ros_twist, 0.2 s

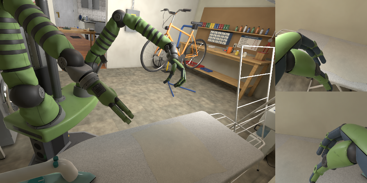R 521 -231 1065, 46 42 -78, 71 -70 5, 49, tips 15 9 146, 23 72 143, 6 72 143. L 657 137 1071, -19 -60 -78, -95 32 -1, 48, tips 15 -9 146, 23 -72 144, 6 -73 144. Camera 647 -620 1371, -20 86 -46, 95 28 12

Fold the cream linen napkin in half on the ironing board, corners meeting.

right_twist: {linear: {x: 0.004, y: 0.173, z: -0.091}, angular: {x: -0.18, y: 0.13, z: -0.07}}
right_gripper: {position: 0.048}
right_thumb: {thumb_x: 0.000, thumb_y: 0.000, thumb_z: 0.000}
right_index: {index_x: 0.000, index_y: 0.000, index_z: 0.000}
right_middle: {middle_x: 0.000, middle_y: 0.000, middle_z: 0.000}
left_twist: {linear: {x: 0.103, y: -0.092, z: -0.102}, angular: {x: 0.19, y: -0.15, z: -0.63}}
left_gripper: {position: 0.049}
left_thumb: {thumb_x: 0.000, thumb_y: 0.000, thumb_z: 0.000}
left_index: {index_x: 0.000, index_y: 0.000, index_z: 0.000}
left_middle: {middle_x: 0.000, middle_y: 0.000, middle_z: 0.000}
